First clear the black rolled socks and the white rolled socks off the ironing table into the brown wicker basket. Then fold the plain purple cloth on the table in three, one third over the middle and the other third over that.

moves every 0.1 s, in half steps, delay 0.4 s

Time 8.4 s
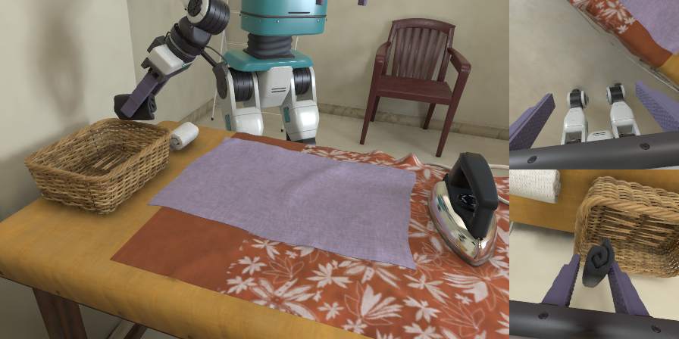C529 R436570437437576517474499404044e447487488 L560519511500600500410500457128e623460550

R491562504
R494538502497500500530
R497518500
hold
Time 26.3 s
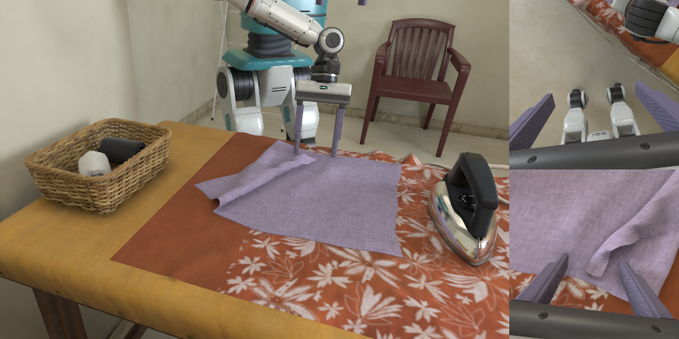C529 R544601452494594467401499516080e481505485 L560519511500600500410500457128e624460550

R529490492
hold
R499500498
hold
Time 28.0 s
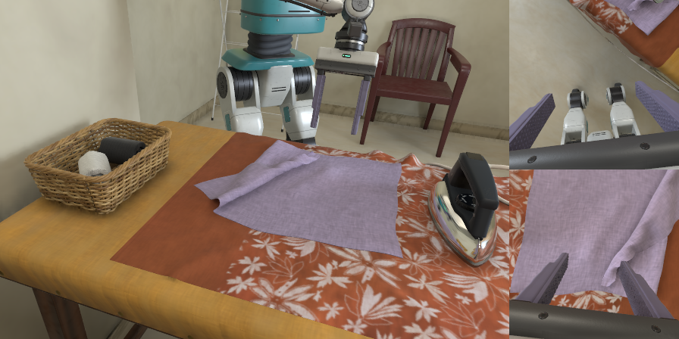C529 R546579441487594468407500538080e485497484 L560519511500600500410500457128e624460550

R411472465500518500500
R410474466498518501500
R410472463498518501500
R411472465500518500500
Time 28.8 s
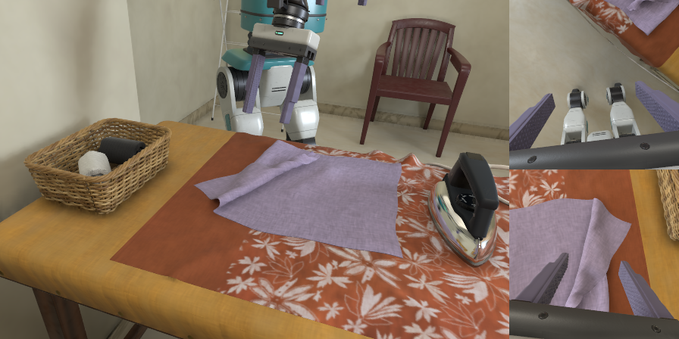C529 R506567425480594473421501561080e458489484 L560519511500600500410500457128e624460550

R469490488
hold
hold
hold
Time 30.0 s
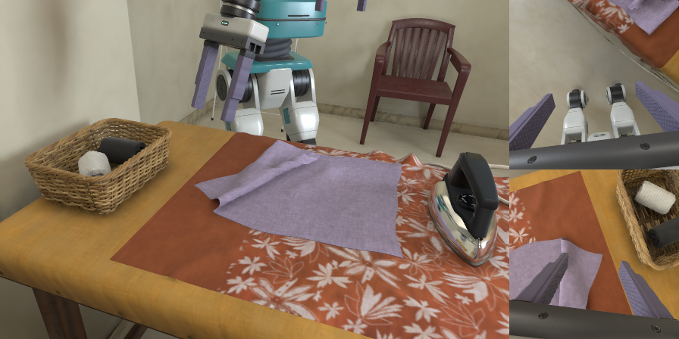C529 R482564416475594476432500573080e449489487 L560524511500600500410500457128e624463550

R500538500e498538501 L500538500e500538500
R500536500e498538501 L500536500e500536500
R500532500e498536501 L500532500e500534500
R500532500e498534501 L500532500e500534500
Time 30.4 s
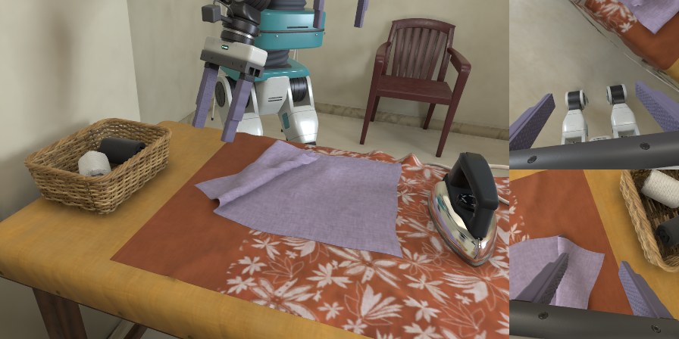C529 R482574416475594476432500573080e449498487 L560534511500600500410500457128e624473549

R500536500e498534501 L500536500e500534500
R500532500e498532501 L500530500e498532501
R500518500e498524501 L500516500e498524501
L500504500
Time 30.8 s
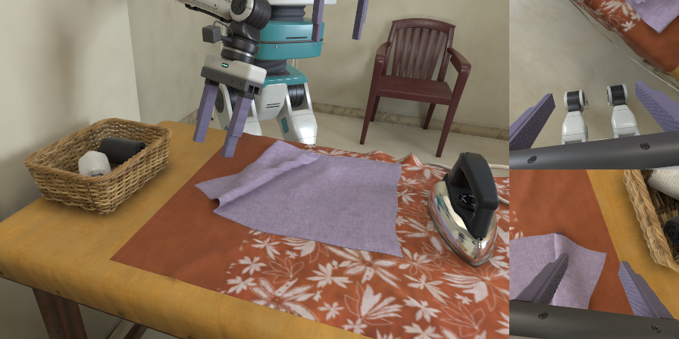C529 R482582416475594476432500573080e449507487 L560542511500600500410500457128e624481549

R500498500
hold
hold
hold
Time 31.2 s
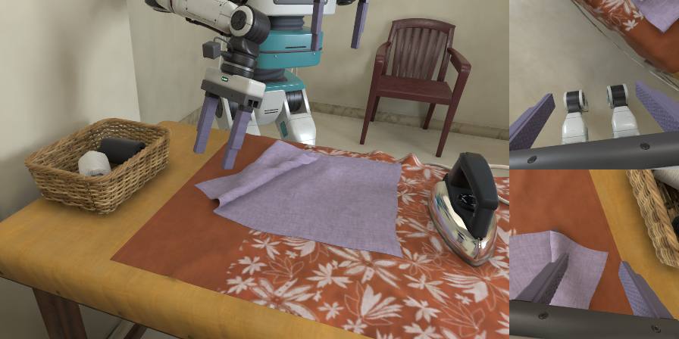C529 R482587416475594476432500573080e449514487 L560547511500600500410500457128e624488550

R488528489500498500463
R477554477
R478564479502498499500
R485558486
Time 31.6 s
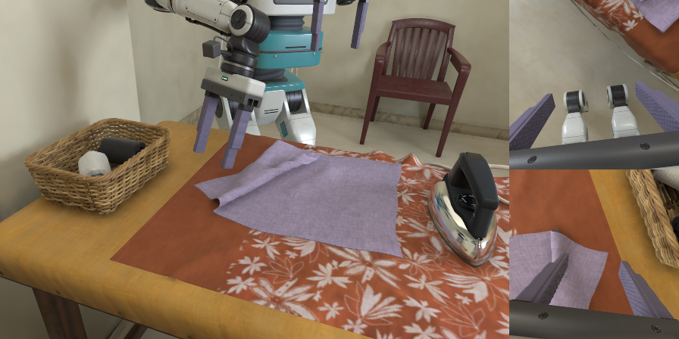C529 R482587416475594476432500573080e449514487 L560547511500600500410500457128e624488550

R493540493
R498524497
hold
hold
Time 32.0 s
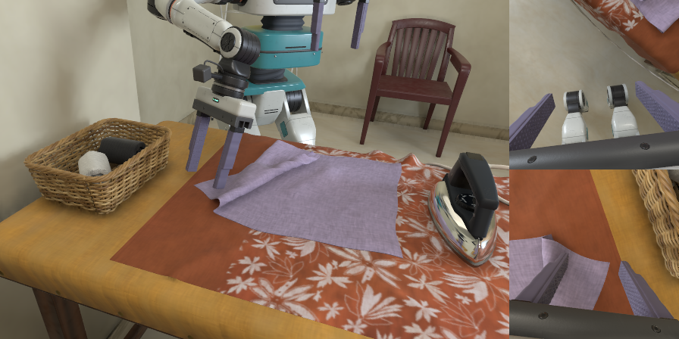C529 R478598412476594477431500572074e451518487 L560547511500600500410500457128e624488550

hold
hold
R500506500
hold
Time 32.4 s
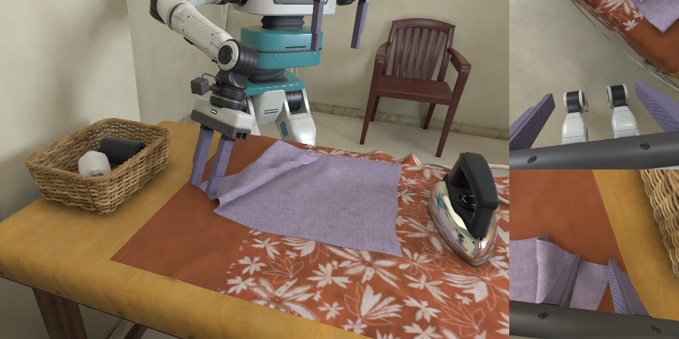C529 R478602411476594477431500572043e452520486 L560547511500600500410500457128e624488550

R500506503500500500492
hold
R496506505500500500490
R495508506
R491508509502500499490
R493508507502500499490
R491508509500500500490
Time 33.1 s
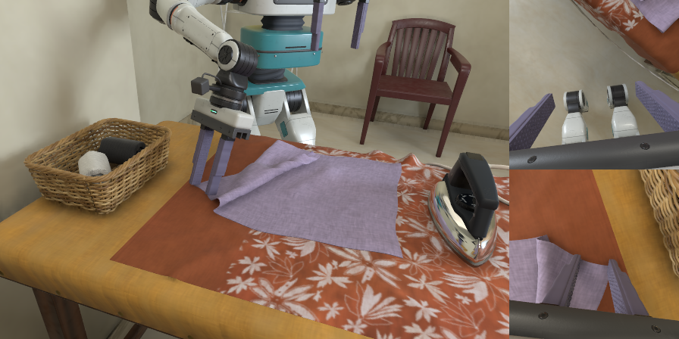C529 R477602411476594476431500572043e452520486 L560547511500600500410500457128e624488550

R493508507500500500490
R491508509503502500490
R493506507503500500495
R493506510501500502494
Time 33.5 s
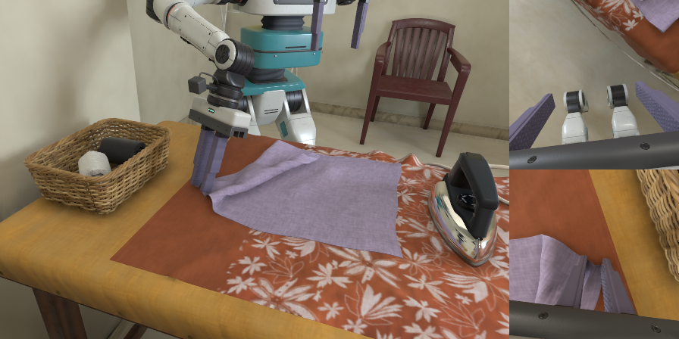C529 R476602413476594476430501572022e449520487 L560547511500600500410500457128e624488550

R491508509
R493508507
hold
hold
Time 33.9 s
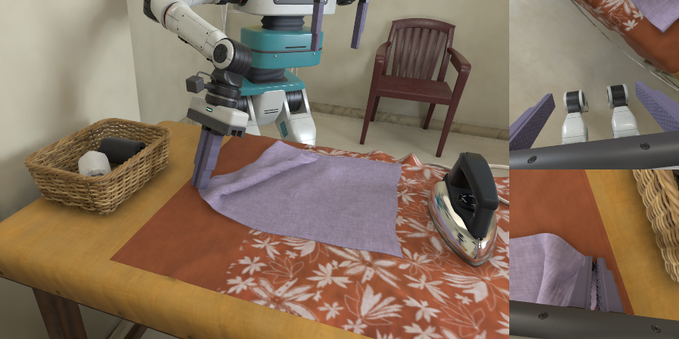C529 R475602414476594476430501572003e448520488 L560547511500600500410500457128e624488550

hold
R504476499500498500500
R512450496497494500500
R526438482492490496500
R539442465489484495500
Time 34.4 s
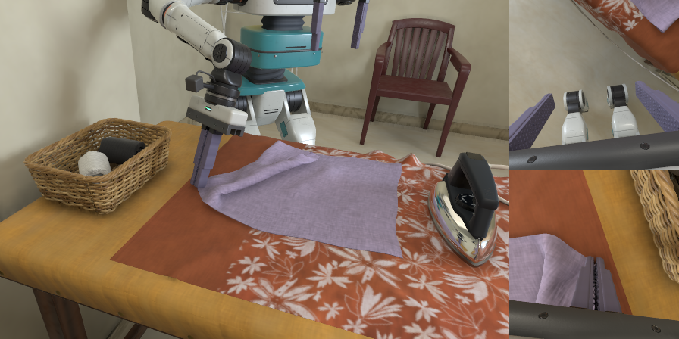C529 R475602414476594476431501572003e446520488 L560547511500600500410500457128e624488550

R551452447485478496500
R559464434481476494500
R564480428480474492500
R570496429480474492500
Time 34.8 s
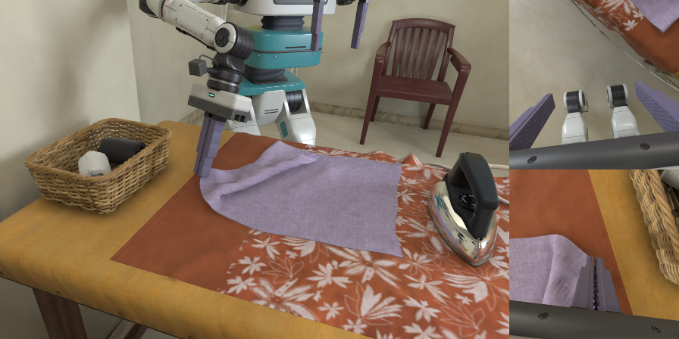C529 R478593413478593472427504569003e445517489 L560547511500600500410500457128e624488550

R569514432481474494500
R567528436481476494500
R556534448487484495500
R546536460492492496500
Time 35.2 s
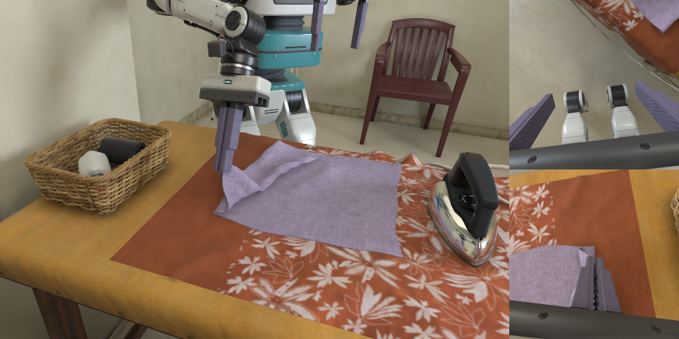C529 R488585401487590459418514556003e451516486 L560547511500600500410500457128e624488550

R540538467493494497500
R532538473494496499540
R518524485497498500540
R507508495500500500540
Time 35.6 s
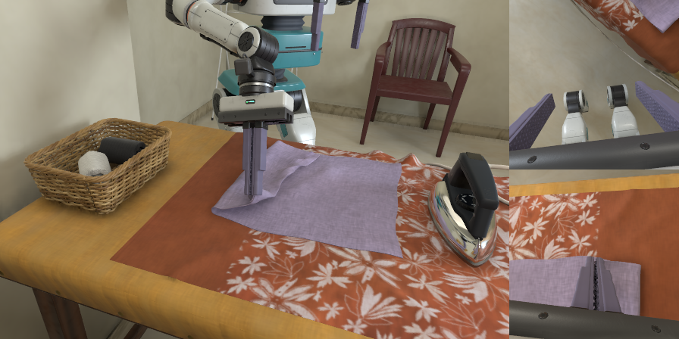C529 R504590385501584446410524537003e463521484 L560547511500600500410500457128e624488550

R499500498500500500540
R500500500500500500540
R500500500500500500540
R500500500500500500539
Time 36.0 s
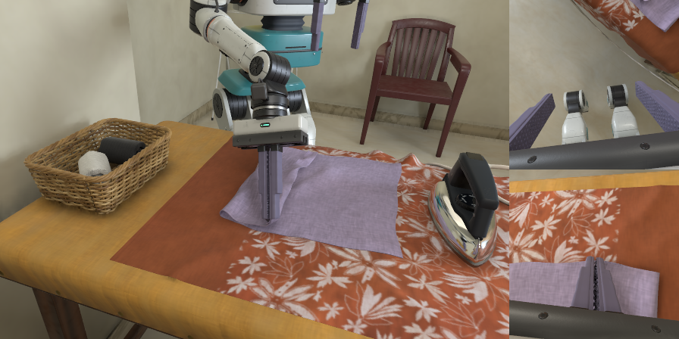C529 R511597380503583444409526533003e475526483 L560547511500600500410500457128e624488550

hold
hold
hold
R503500500497500500500
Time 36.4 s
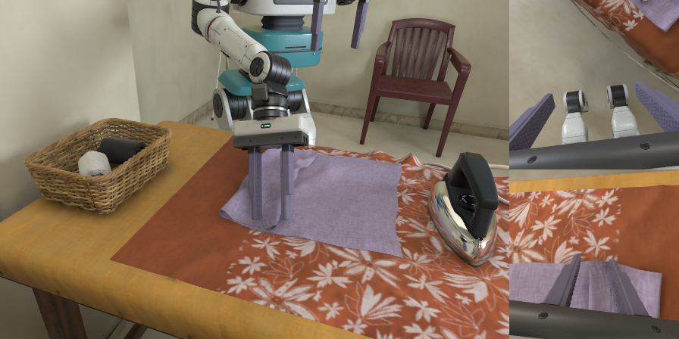C529 R511597380503583444409526533043e476526483 L560547511500600500410500457128e624488550

R518500497494500499500
R534502496492500499500
R550498491486500498500
R558494486483500497500
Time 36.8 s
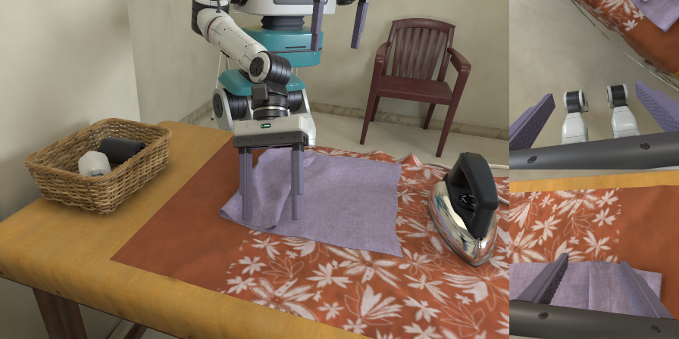C529 R511597380503583444409526533080e476526483 L560547511500600500410500457128e624488550

R560488485483500497500
R556484485485500496500
R532488490
R509496496497500500500
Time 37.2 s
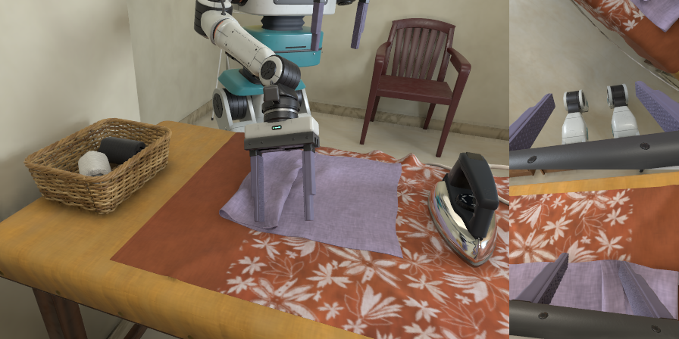C529 R517597379504579439410529532080e479527484 L560547511500600500410500457128e624488550

R502500499
hold
R500496503
R500468510501500502500
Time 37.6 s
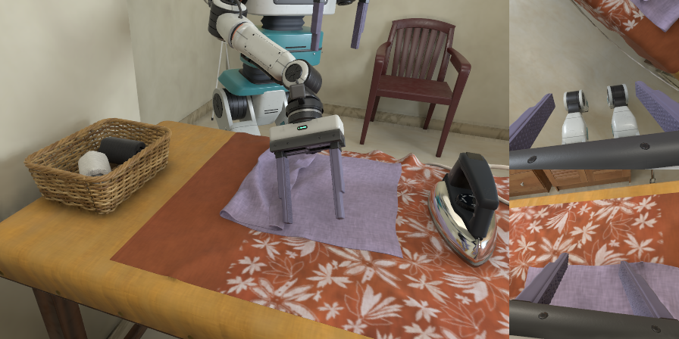C529 R529594376506572431411535528080e487528485 L560547511500600500410500457128e624488550

R501444522507498503500
R495460552515494507500e443456492
R487492582521490509500
R481508594525488512500
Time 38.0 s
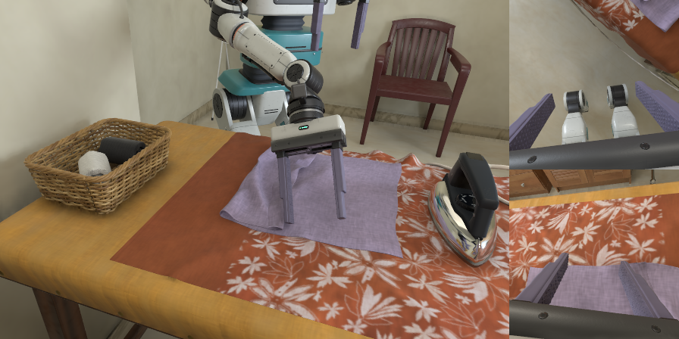C529 R530594376506572430411535528080e486528484 L560547511500600500410500457128e624488550

R482508596525488512500
R483510598525490512500
R483510598526490513500
R482508596528488512500
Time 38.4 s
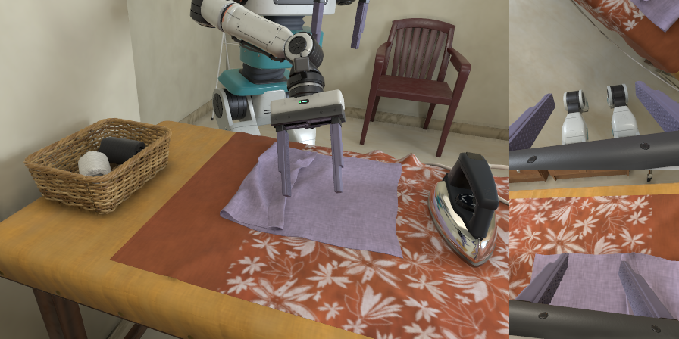C529 R528587387505578437408528527080e474520483 L560547511500600500410500457128e624488550

R483506590525490512500
R489504557516494506500
hold
R500502503503500500500
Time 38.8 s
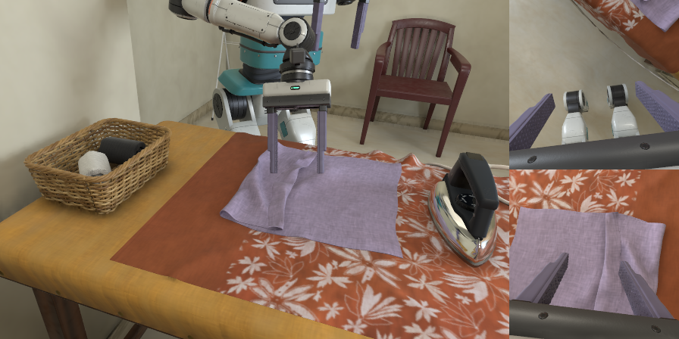C529 R524588408502588453404515523080e463516483 L560547511500600500410500457128e624488550

R501502502
R502504499
R503522493e510502498
R504540488
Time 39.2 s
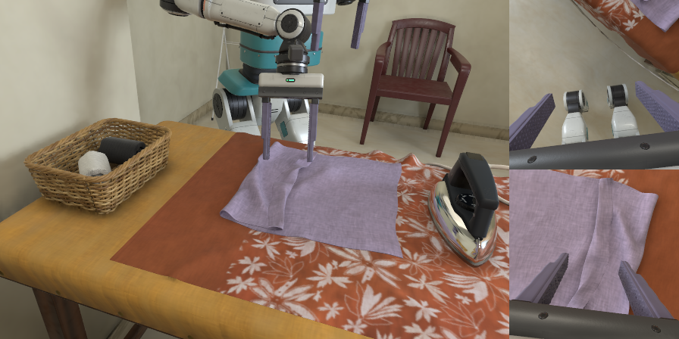C529 R522589421500593463402508519080e458515484 L560547511500600500410500457128e624488550

R505544487501500502500
R505540489
R504530495
R505520497
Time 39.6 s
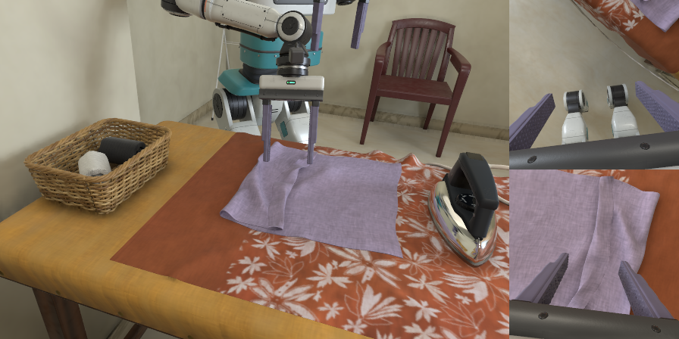C529 R522590420500593464402507520080e460515484 L560547511500600500410500457128e624488550

R517510493
R532502490
R536498489
R536498489
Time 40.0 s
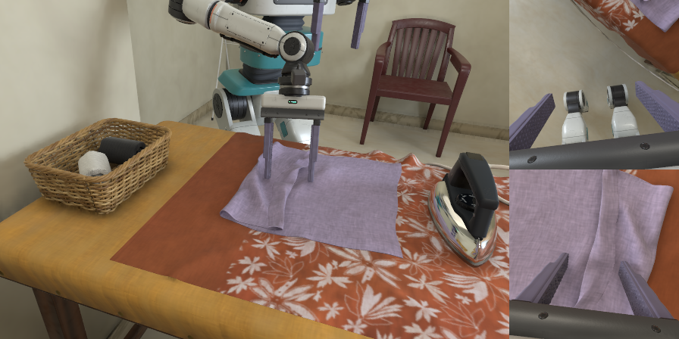C529 R523599418499594465402506520080e464519483 L560547511500600500410500457128e624488550

R538498488
R538498488
R536496489
R538494488
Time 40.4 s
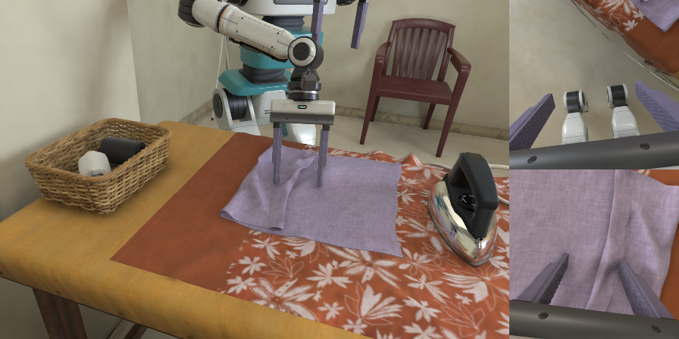C529 R529601416499594465402506520080e470520483 L560547511500600500410500457128e624488550

R538490488
R541490488
R547492484497500500500
R552494483496500501500
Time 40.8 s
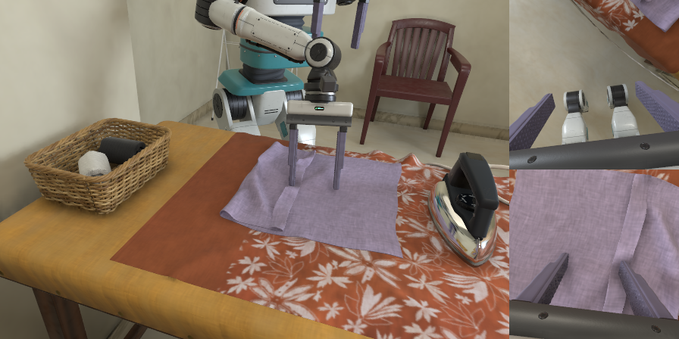C529 R537600413499594465402506520080e480521483 L560547511500600500410500457128e624488550

R544478486496500501500
R532462490496500501500
R517472493496500501500
hold
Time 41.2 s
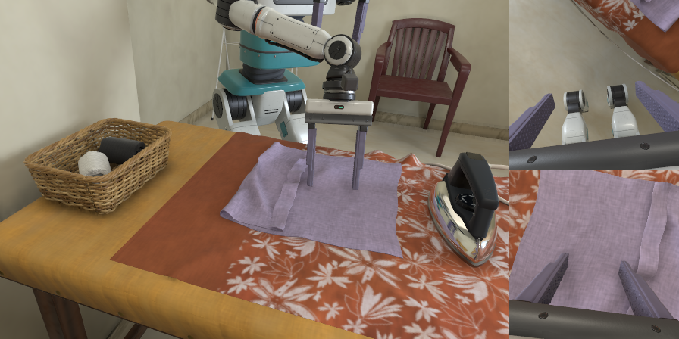C529 R546598410499593464402506520080e493522485 L560547511500600500410500457128e624488550

R499500498
hold
hold
hold
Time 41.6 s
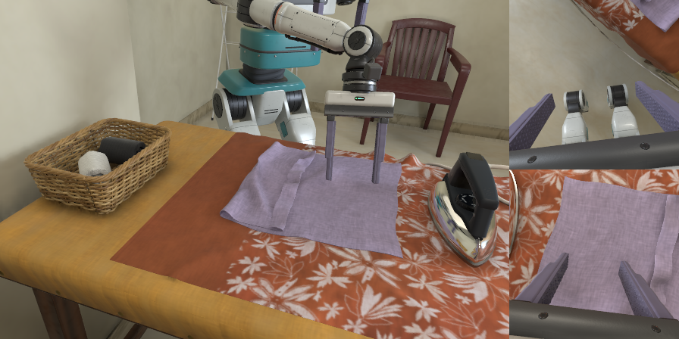C529 R554593408498592462402506519080e503520488 L560547511500600500410500457128e624488550

R463492479496500501500
R427484459491500501500
R411484450490502500500
R415492450490502500500
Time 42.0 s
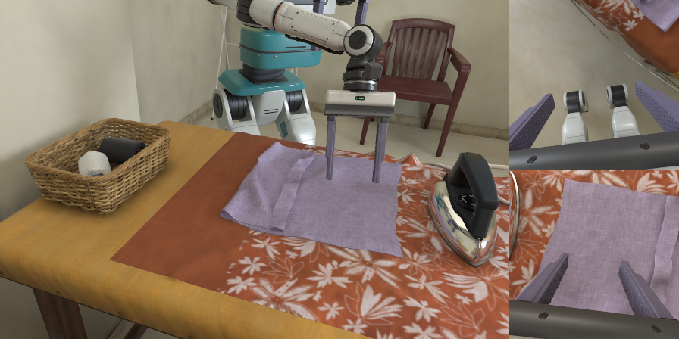C529 R554593408498592462402506519080e503520487 L560547511500600500410500457128e624488550

R416500447488500501500
R416508444488500504500
R418512446488500504500
R425516450490500502500
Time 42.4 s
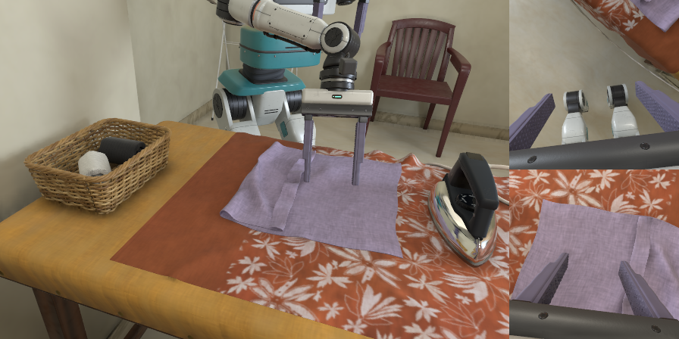C529 R538590399497590456402507520080e491519484 L560547511500600500410500457128e624488550

R451530466491502501500
R485540486
R503536498
R508522497496500501500
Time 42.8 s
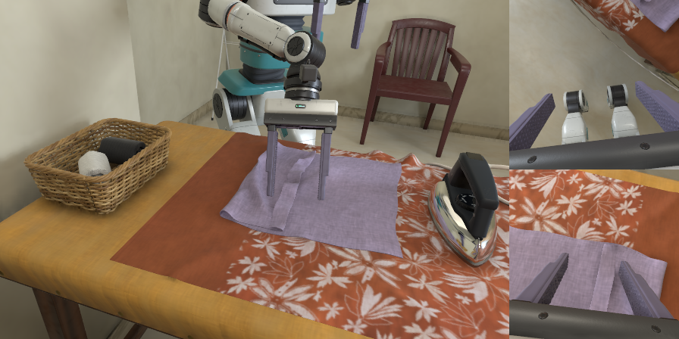C529 R520592387496585448402507519080e481520483 L560547511500600500410500457128e624488550

R518510495491500501500
R526500492488500504500
R529496492485502503500
R527496493487502502500
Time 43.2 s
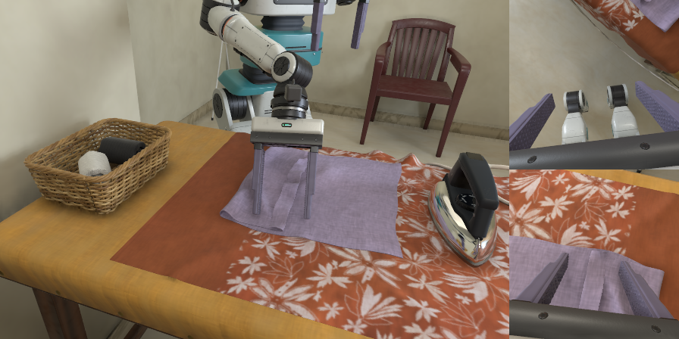C529 R516599384495584445402507520080e482525483 L560547511500600500410500457128e624488550

R524492493490500502500
R524488493490500502500
R521486492490500502500
R523488494490500502500
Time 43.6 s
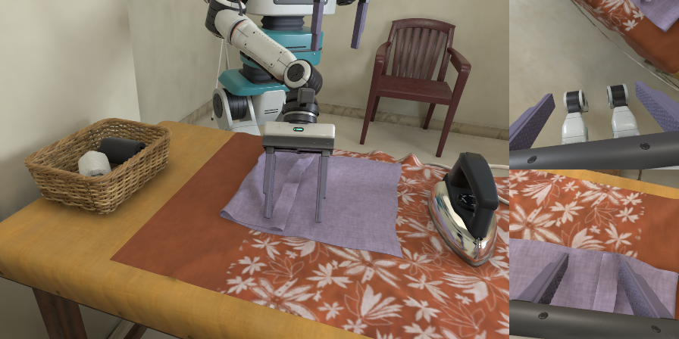C529 R521599382493579439402507520080e485526484 L560547511500600500410500457128e624488550

R525494494487502502500
R528500498484502502500
R528504505487500502500
R527508510494500502500
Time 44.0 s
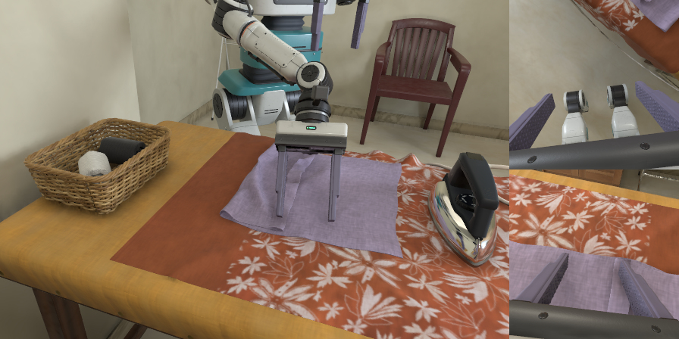C529 R527597381492573432402507519080e489527485 L560547511500600500410500457128e624488550

R526508526507500500500
R521506544519500496500
R518504553525498494500 L500500500
R517506559530498494500
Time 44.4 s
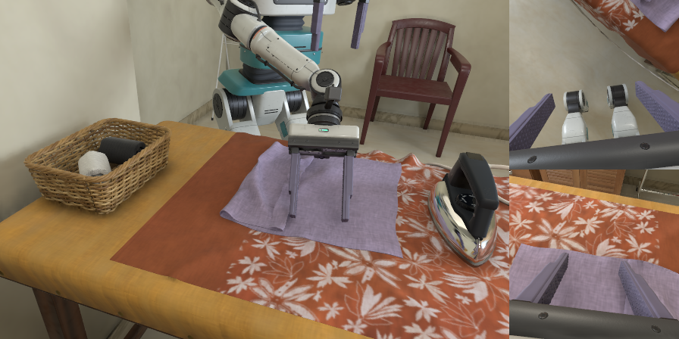C529 R533597381490565425402507519080e493528486 L560547511500600500410500457128e624488550

R518502561530498494500
R518502561528498495500
R519502562519498496500
R519500562510498498500e480482492
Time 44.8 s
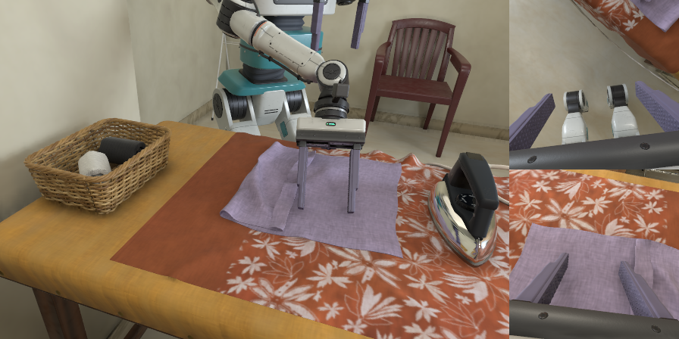C529 R538599391493576435402507520080e492526485 L560547511500600500410500457128e624488550

R518500561
R518502561504500499500
R519502562
R521500561504500499500
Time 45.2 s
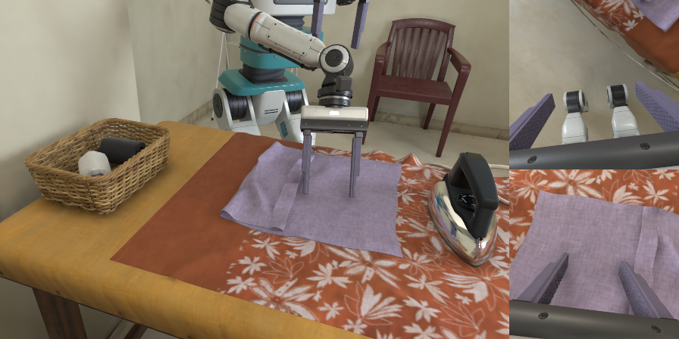C529 R542599405497586449402507519080e488523484 L560547511500600500410500457128e624488550

R521502561506500501500
R523502560506500501500
R525502560504500499500
R527500559506500498500
